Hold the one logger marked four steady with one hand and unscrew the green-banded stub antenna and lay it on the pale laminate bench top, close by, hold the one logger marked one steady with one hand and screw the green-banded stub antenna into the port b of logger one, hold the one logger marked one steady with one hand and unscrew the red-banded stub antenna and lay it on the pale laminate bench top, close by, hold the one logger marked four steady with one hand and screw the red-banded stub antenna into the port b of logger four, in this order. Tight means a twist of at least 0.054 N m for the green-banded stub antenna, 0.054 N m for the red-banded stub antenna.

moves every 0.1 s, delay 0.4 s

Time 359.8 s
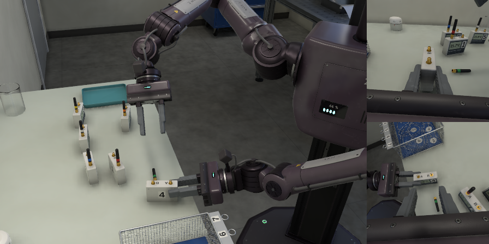C534 R482633434510578439403520510040e521567536 L492662417402521499499500600024e605598376

R505508491512522494500e477505470
R504508491513523494500e484491467
R503508490513525495500e494472460
R505509488514526496500
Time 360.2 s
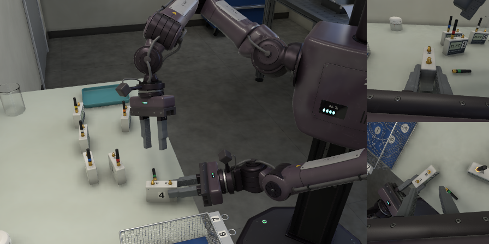C534 R483639427506592461426530560040e507569523 L491662417402520499499499600024e605597376

R506512486515530498500
R506517485517535499500
R506524489513528500500
R504531495506514501500
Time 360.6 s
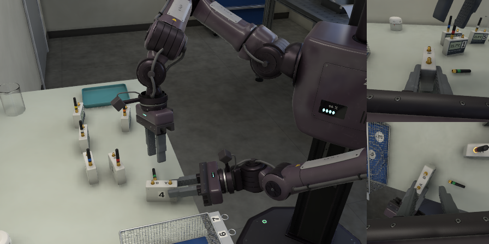C534 R484643422503598479456520588040e502561506 L491662417402521499499500600024e605597376

R501530500
R501524501500501500460
R502515501
R502506500
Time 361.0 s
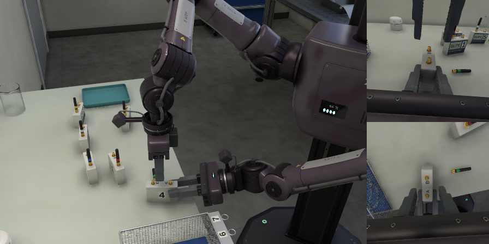C534 R486651417500600499495501600040e501555488 L491662416402520499499499600024e605597376

hold
hold
hold
hold
